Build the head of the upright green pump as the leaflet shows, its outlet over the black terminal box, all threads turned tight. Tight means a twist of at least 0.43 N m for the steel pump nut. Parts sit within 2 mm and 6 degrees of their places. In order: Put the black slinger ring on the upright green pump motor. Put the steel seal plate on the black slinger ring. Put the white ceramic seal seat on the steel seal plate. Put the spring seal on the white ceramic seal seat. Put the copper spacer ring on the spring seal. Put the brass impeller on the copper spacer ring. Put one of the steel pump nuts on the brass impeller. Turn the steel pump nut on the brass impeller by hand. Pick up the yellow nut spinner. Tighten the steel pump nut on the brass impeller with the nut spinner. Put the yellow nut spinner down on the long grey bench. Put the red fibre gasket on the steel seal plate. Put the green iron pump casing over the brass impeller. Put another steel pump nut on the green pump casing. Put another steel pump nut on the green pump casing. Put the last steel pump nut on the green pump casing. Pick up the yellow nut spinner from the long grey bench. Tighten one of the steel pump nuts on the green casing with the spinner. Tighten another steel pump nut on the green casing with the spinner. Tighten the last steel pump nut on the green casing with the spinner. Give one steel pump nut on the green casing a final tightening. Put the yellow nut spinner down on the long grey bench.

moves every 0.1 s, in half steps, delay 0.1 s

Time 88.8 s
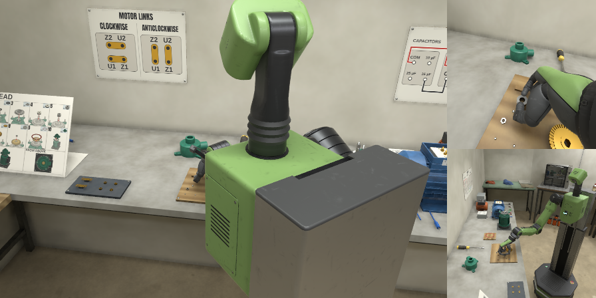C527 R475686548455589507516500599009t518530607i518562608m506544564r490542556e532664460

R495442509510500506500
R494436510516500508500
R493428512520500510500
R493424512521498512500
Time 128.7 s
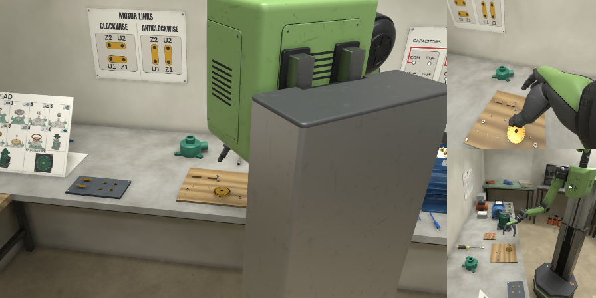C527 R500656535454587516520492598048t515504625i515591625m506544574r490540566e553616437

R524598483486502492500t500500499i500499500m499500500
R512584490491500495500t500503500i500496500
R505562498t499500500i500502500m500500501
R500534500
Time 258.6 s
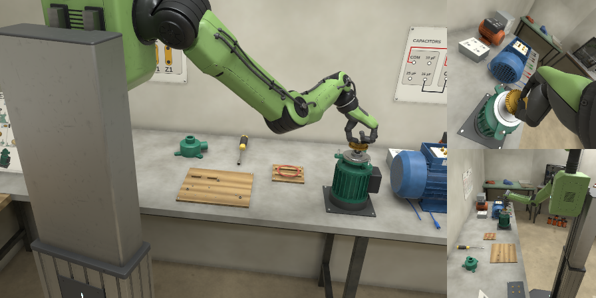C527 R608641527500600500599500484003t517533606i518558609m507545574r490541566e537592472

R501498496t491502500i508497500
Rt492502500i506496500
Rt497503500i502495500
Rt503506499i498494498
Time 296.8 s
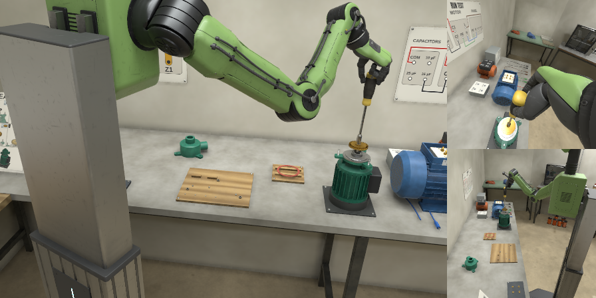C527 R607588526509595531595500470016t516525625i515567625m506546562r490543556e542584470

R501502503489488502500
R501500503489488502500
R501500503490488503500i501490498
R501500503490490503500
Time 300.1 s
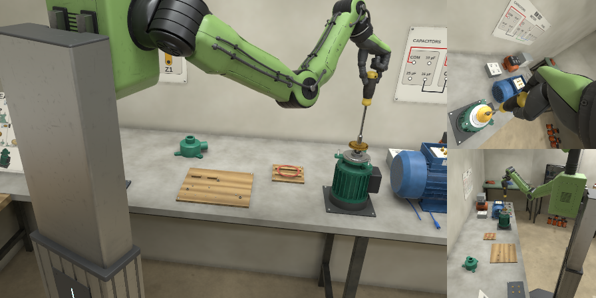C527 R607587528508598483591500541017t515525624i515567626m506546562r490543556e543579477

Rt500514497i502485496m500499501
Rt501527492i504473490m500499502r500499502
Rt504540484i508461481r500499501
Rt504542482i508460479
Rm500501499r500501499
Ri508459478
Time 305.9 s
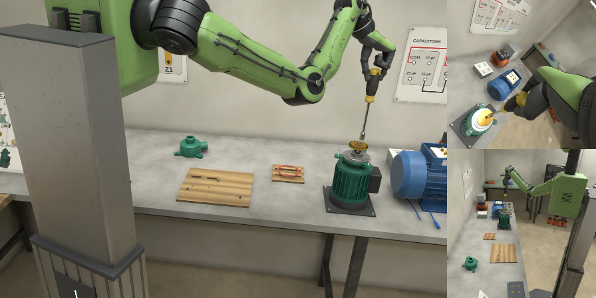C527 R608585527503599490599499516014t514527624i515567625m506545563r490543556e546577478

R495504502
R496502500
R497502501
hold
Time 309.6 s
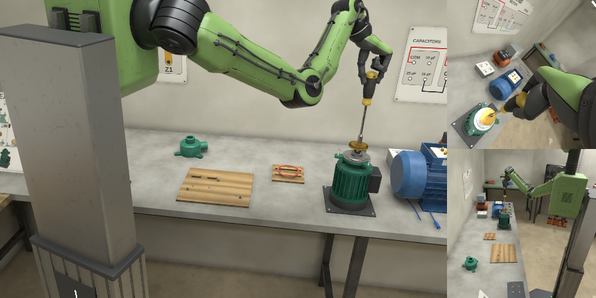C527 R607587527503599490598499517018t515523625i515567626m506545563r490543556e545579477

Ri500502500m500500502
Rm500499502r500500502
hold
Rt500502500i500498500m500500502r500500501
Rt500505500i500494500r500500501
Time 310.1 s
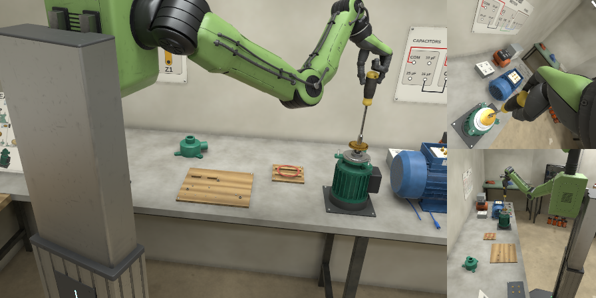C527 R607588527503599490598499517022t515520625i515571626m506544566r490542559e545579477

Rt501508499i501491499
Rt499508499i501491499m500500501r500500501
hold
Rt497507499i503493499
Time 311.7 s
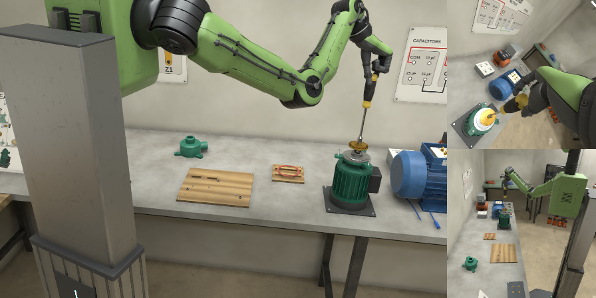C527 R607588527503599490598499517009t496529624i533562626m506544569r490542562e545579477

Rt516492500i484507500
Rt513496500i488503500
Rt507502499i494497499
Rt503507499i498493499
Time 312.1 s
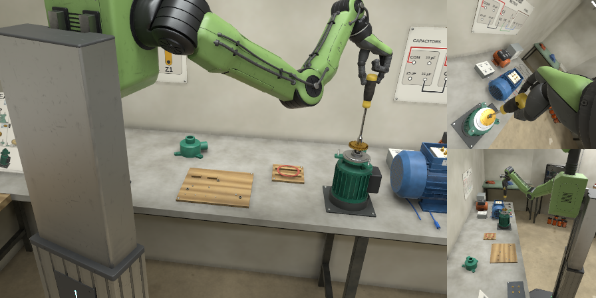C527 R607588527503599490599499517022t512521625i517571626m506544569r490542562e545579477

Rt501508499i500491499
Rt499507499
Ri501493499
Rt498507499i503494499
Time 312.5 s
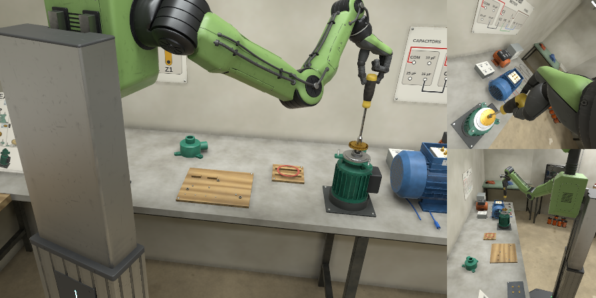C527 R607587527503599490598499517017t514524625i515567626m506544569r490542562e545579477

Rt497507499
Rt497507499i504493498
Rt497507499i504493498
Rt497508499i504493498
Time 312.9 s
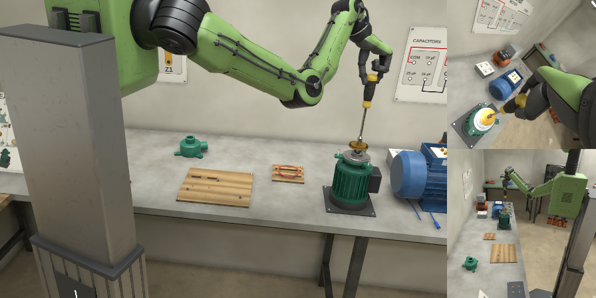C527 R607587527503599490598498517015t510525624i518566626m506544569r490542562e545579477

Rt498508500i503494499
Rt499507500i502494499
Rt498500500i502501500
Rt498496500i503504500
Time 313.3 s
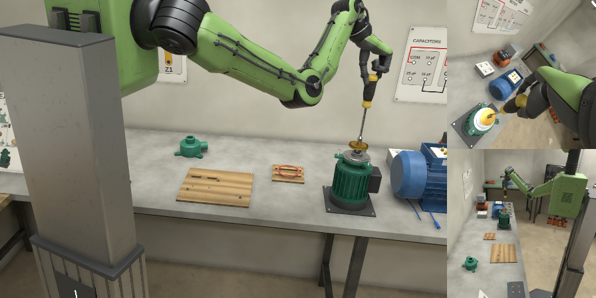C527 R607587527503599490599499517012t505527625i524564625m506545569r490542562e545579477

Ri502505500
Rt502496500i499504500
Rt506496500i494504500
Rt510496500i491503500
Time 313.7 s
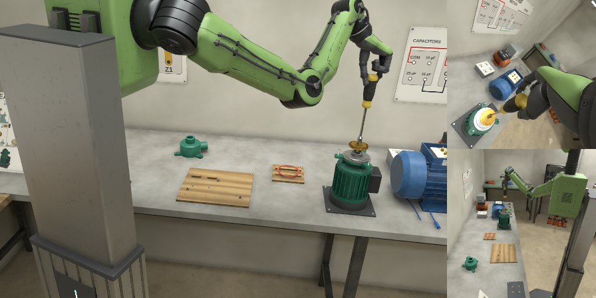C527 R607588527503599490599499517018t504523625i526568625m506545569r490542562e545579477

Rt509498500i491502500
Rt506502500i495498500
Rt503506499i498494499
Rt501509499i500491499
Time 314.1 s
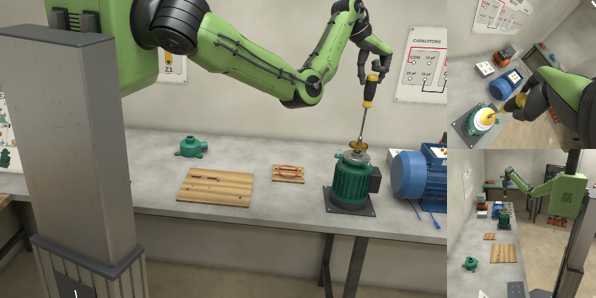C527 R607588527503599490599499517022t514521625i516571625m506545569r490542562e545579477

Rt499507499i500492499
hold
Ri501495499
Rt499505499
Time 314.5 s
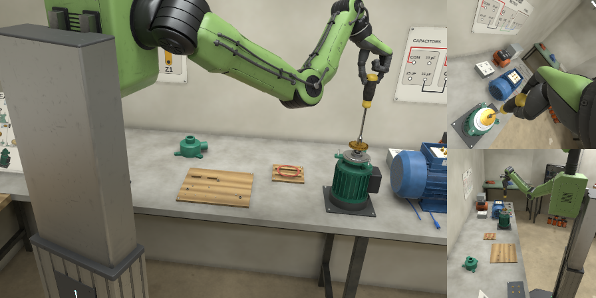C527 R607587527503599490598499517015t514525624i515566625m506544568r490542562e545579477

Ri502495499
Rt499505499
Rt499505499i502495499
hold
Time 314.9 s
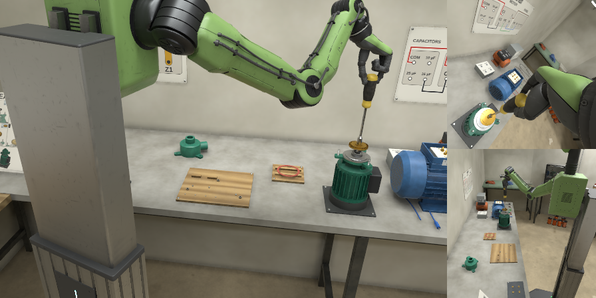C527 R607587527503599490599499517014t513526624i516566625m506544568r490542562e545579477

Rt499505499
Rt500504499
Rt500501500i500499500
Rt500496500i501504500
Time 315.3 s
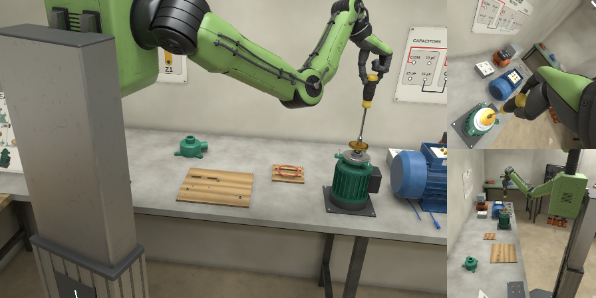C527 R607587527503599490599499517014t512526624i517565625m506544569r490542562e545579477

Rt499495500i501505500
Rt500495500i500504500
Rt501497500i498502500
Rt502499500i497501500
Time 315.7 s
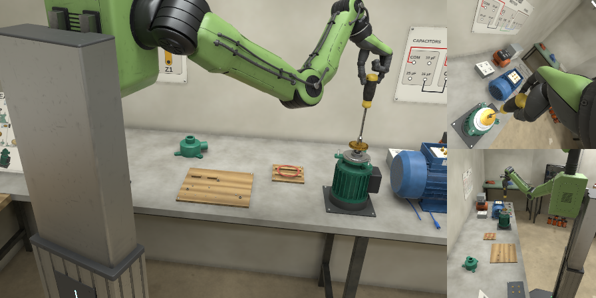C527 R607588527503599490599499517022t512521624i518570625m506545569r490542562e545579477

Rt503500500
Rt500501500i501500500
Rt501501500i500501500m500499505r500499503
Ri499502500r500499504
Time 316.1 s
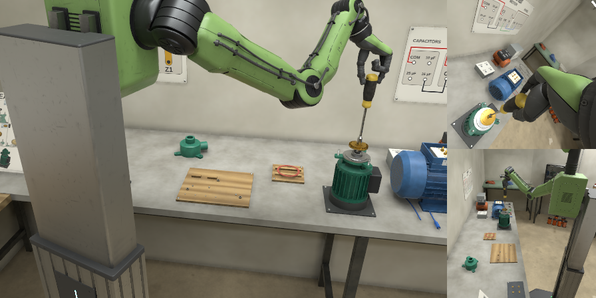C527 R607588527503599490598499517022t514521624i516571625m506544569r490542562e545579477

Rt501501500i499500500m500499505r500499504
Rt501505500i500496500m500500502r500499502
Ri500495500
Rt500505500i499495500
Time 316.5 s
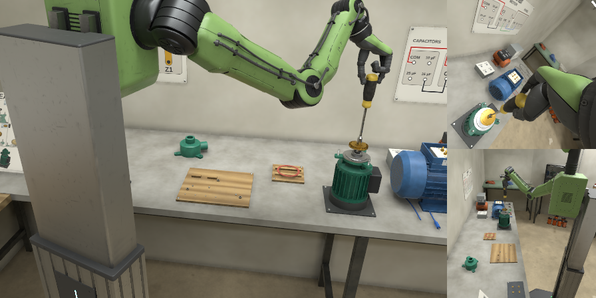C527 R607588527503599490598499517018t515523624i515570625m506543574r490540566e545579477

Rt500504500i500495500
Rt500501500i500497500
Rt501504499i501496499m500500499r500500499
Rt501506498i501495498m500500497r500500497
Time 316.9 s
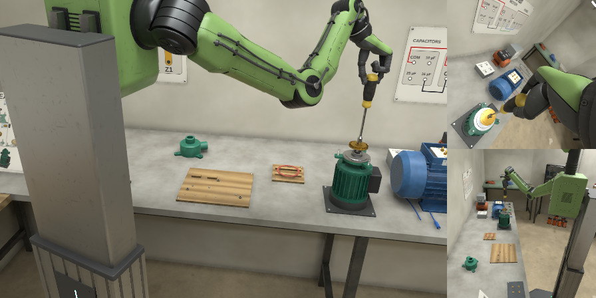C527 R607587527503599490598499517014t515526624i515566626m507543574r490540566e545579477

Rt501507498i501493498
Rt500507499m500500497r500500497
Rt500506499m500500497r500500497
Rm500500497
Rm500500497r500501498
Rr500501498
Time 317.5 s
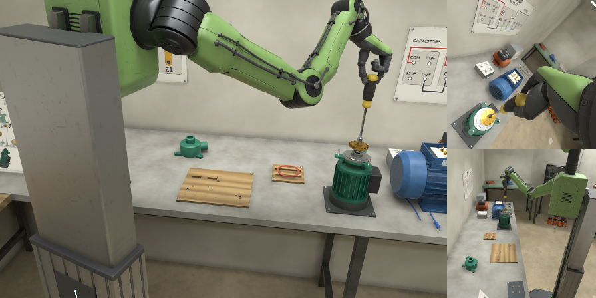C527 R607587527503599490598499517013t515527624i515566625m507543569r490540561e545579477

Rt500505499i500497500
Rt500495502i501506502m499497510r500500499
Rt500480502i502523502m498511539r500500502
Rt499468500i505533500m497539554r500499505
Rt501470498i506525499m498561543r500499506
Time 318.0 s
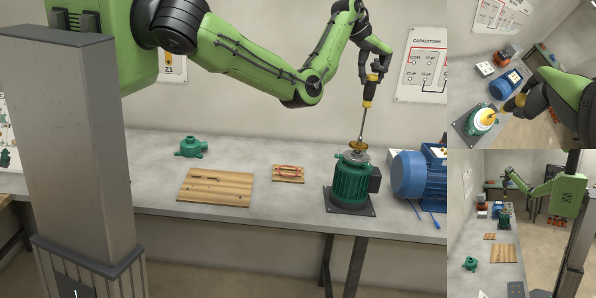C527 R607587527503599490598499517033t515515626i517581628m505545595r490541560e545579477

Ri506517496m502551518
Rt501490497r500500502
Ri502506498m502510499r500500501
hold
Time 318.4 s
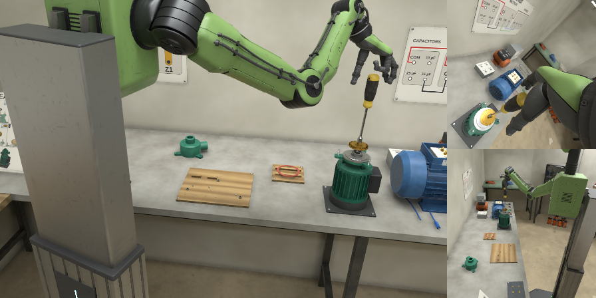C527 R607588527503599490599499517096t516491624i523601626m506602625r490540565e545579477

Rt499507501i501499500m500496500
Rt499511501i500496500
Rt500510501i500497500m500495500
Rt500507501i500501499m500495500
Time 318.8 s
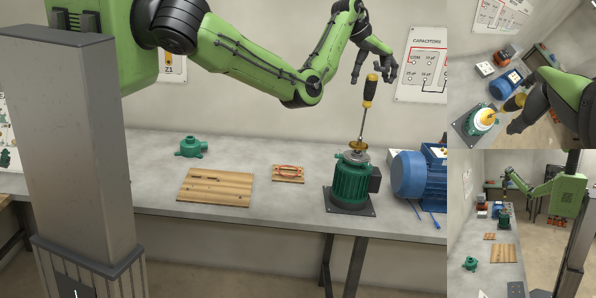C527 R607588527503599490598499517087t515497624i523597627m506601625r490540566e545579477

Rt500507500i500504498m500495500
Rt500506500i500504498m500495500
Rt500505500i501509498m500495500
Rt500505500m500495500
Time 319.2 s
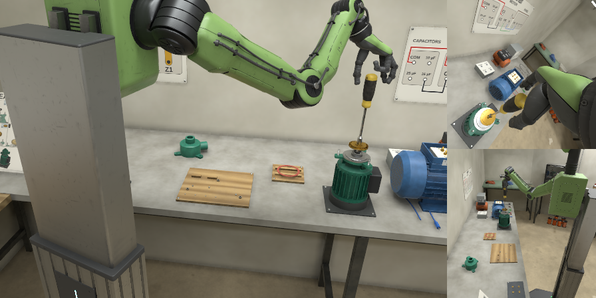C527 R607588527503599490598499517076t515504624i523595627m506595625r490540566e545579477

Rt500505500m500495500
Rt500505500i500504499m500495500
Rt500504500m500495500
Rt500504500m500495500
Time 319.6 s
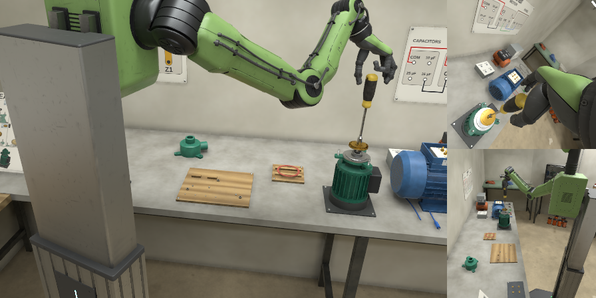C527 R607588527503599490598499517071t515510624i524602626m506589625r490540566e545579477

Rt500504500m500495500
Rm500495500
Rt500503500m500495500
Rm500495500
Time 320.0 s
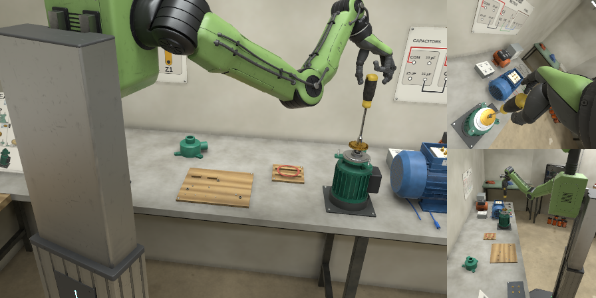C527 R607588527503599490598499517064t515514624i524604625m506583625r490540566e545579477

Rt500502500m500495500
Rt500502500m500495500
Rt500502500m500495500
Rt500502500m500495500
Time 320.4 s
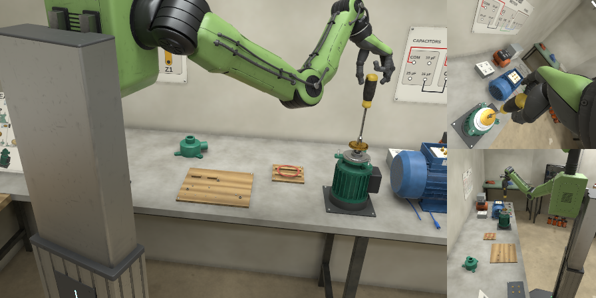C527 R607588527503599490598499517059t515516624i524604625m506577625r490540566e545579477

Rt500497500m500495500
Rm500495500
Rm500495500
Rm500495500
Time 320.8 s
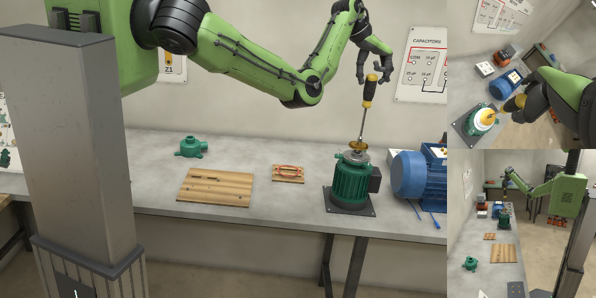C527 R607588527503599490598499517057t515515624i524604625m506570625r490540566e545579477

Rt500499500m500495500
Rm500495500
Rm500495500
Rm500495500
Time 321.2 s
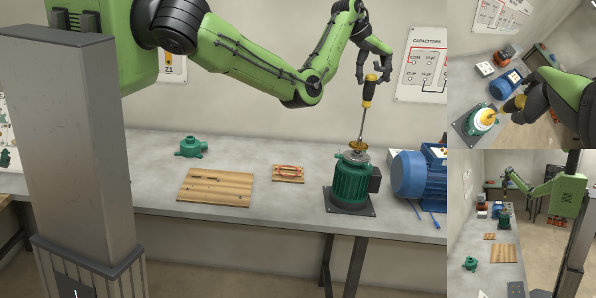C527 R607588527503599490598499517055t515514624i524604625m506563625r490540566e545579477

Rm500495500
Rm500495500
Rm500495500
Rm500495500
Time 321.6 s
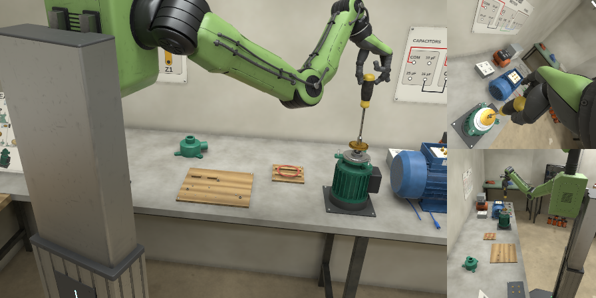C527 R607588527503599490598499517052t515514624i524604625m506558625r490540566e545579477

Rm500495500
Rt500503500i500498501m500499499
Rt501511499i500495502m500497498r500500498
Rt501518497i499492502m500495496r500500497
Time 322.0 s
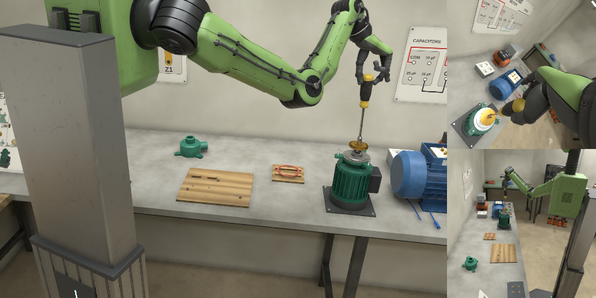C527 R607588527503599490598499517051t515513624i524604625m506553626r490540566e545579477

Rt501517498i499493502m499493496r500500497
Rt500510499m499491497r500500497
Rt499502500i500501499m499493497r500500497
Rr500501498
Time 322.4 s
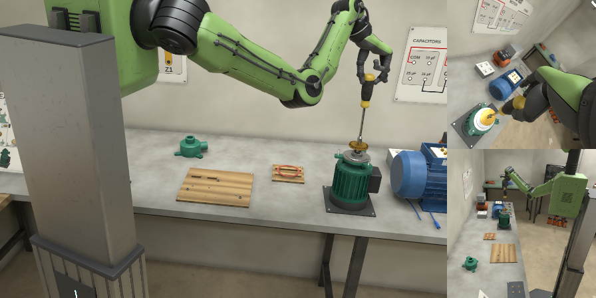C527 R607587527503599490598499517040t516521624i523595627m506556626r490540562e545579477

Rt498503500
hold
hold
Rt499506499m500495499
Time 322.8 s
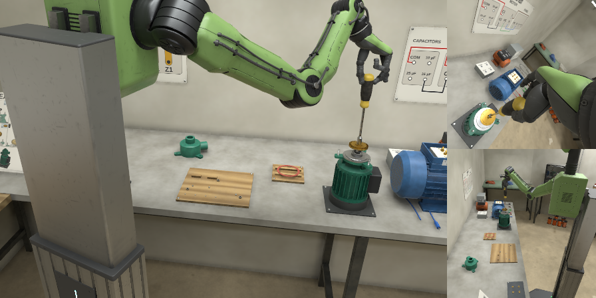C527 R607587527503599490598499517043t515517624i523597626m506553625r490541560e545579477

hold
Rt499507499i500499500
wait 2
Rt500503500m500498499
Rt500499500i500501500m500500499
Rt500498500i500502500m500502500
Rt500497500i500504500m500503500
Rt500496500i500504500m500504501
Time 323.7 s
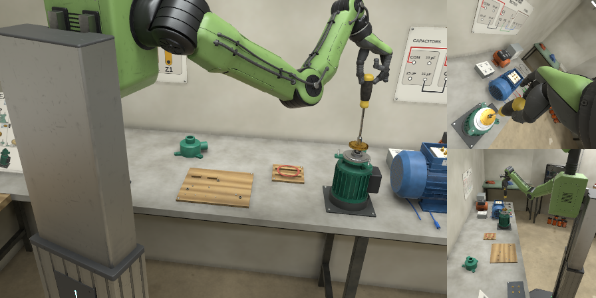C527 R607587527503599490598499517044t515517624i523598626m506553625r490541560e545579477

Rt500494500i500504499m500510500r500500501
Ri500501500m500517500r500499503
Rt500498500i501500500m500521500r500499504
Ri501498500m500519500r500500504
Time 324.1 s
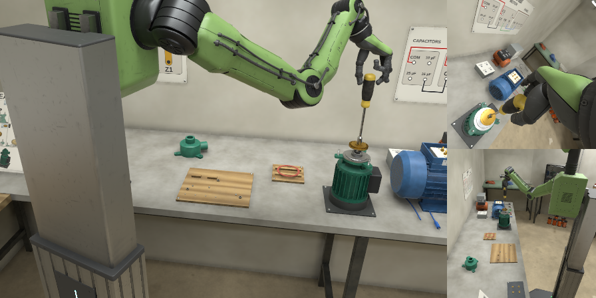C527 R607588528503599490599499517058t515511624i523601626m506567625r490540562e545579477

Ri500496500
Ri500495499
Ri500495499r500500501
Ri500494499
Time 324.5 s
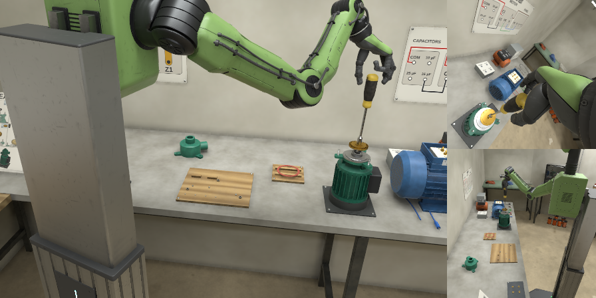C527 R607588528503599490598499517062t515511624i524595625m506582625r490541566e545579477

Ri500494500
Ri500494500
Ri500494500
Ri500494500
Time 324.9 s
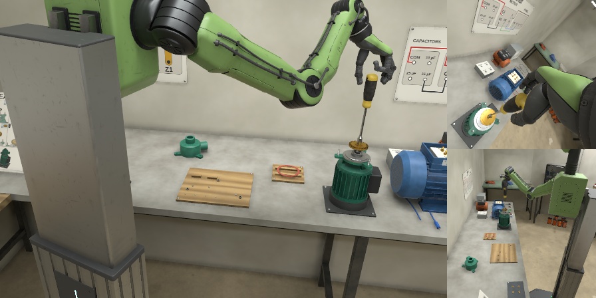C527 R607588527503599490598499517059t515511624i524588625m506583625r490541566e545579477

hold
Ri500497500
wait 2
Rt500505500i500495500m500495500
hold
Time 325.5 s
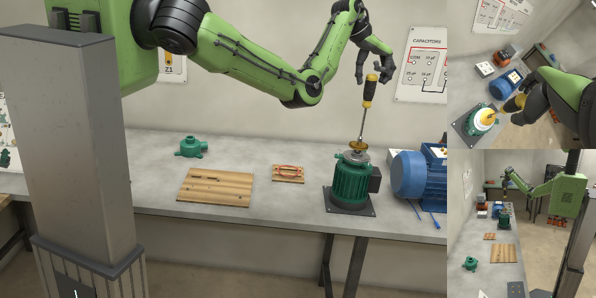C527 R607588527503599490598499517056t515511624i524582625m506582625r490541566e545579477

Ri500495500m500495500
Rt500504500i500495500m500495500
Rt500504500m500495500
Rt500504500i500496500m500495500
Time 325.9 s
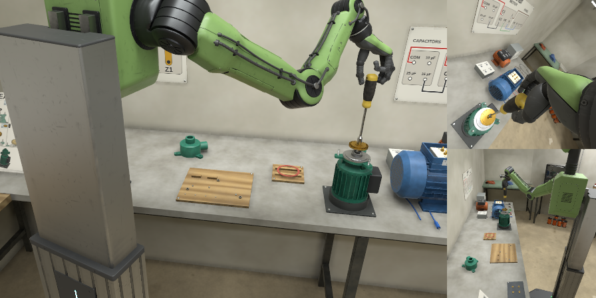C527 R607588527503599490598499517043t515517624i523575625m506575625r490541566e545579477

Rt500504500i500496500m500495500
Rt500504500i500496500m500495500
Rt500504500i500496500m500495500
Rt500504500i500496500m500495500
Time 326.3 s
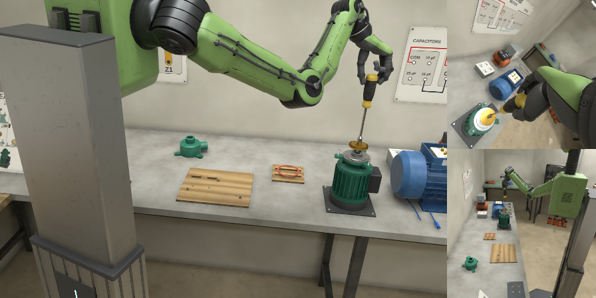C527 R607588527503599490598499517033t515522624i523570625m506569625r490541566e545579477

Rt500504500i500496500m500495500
Rt500505500i500496500m500495500
Rt500505500i500496500m500495500
Rt500501500i500501500m500499500
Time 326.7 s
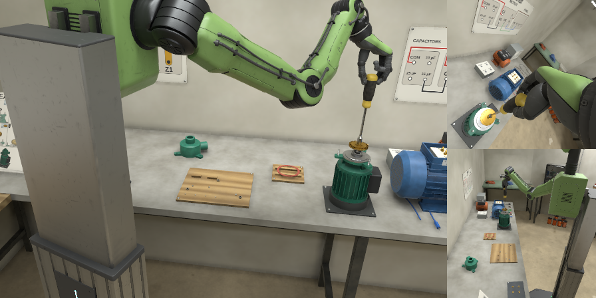C527 R607587527503599490598499517024t515525625i524565625m506563626r490541566e545579477

Rt501508498i500498499m500497498r500500499
Rt501515496i499495498m500494497r500500497
Rt501518495i499492498m500492496
Rt500510497i499495499m500495498r500500497
Rt500505499i500497500m500497499r500500497
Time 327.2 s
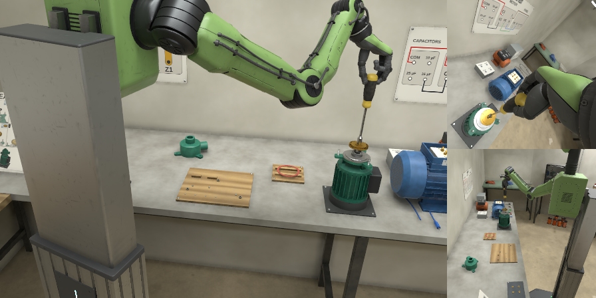C527 R607587527503599490598499517022t515528624i523566625m506563625r490541564e545579477

hold
Ri500497499r500501498
hold
hold
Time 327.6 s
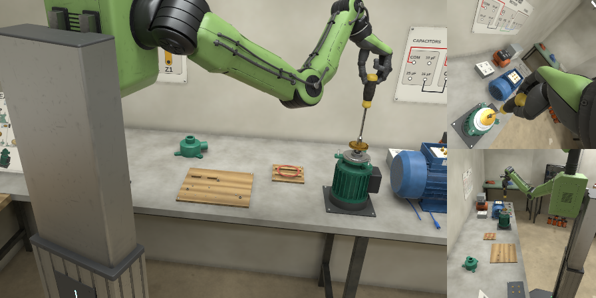C527 R607587527503599490598498517023t515527624i524565625m506563625r490541560e545579477

R499504502
hold
R499506502
R499508502
R499510502
R499510504
R499510502
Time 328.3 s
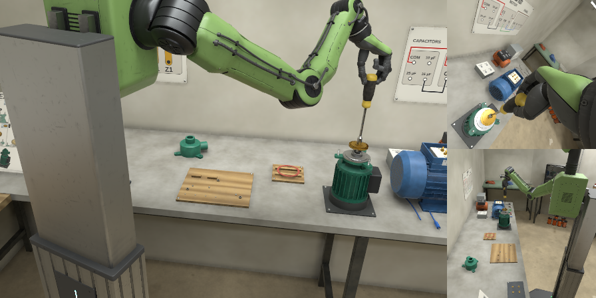C527 R607588528504599490598498517023t515527624i524565625m506563625r490542560e545579477

R499510502
hold
hold
R502502501500500500500
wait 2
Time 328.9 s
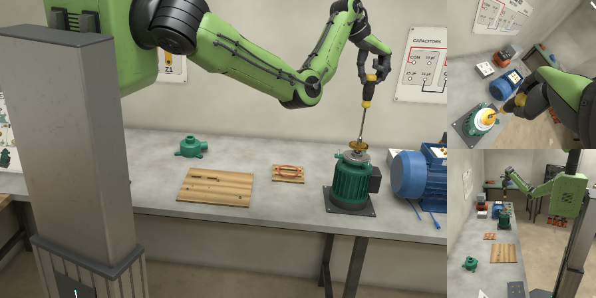C527 R607587528504599491598498517023t515527624i524565625m506563625r490542560e545579477

hold
Rt502507499r500500501
hold
R502500501
hold
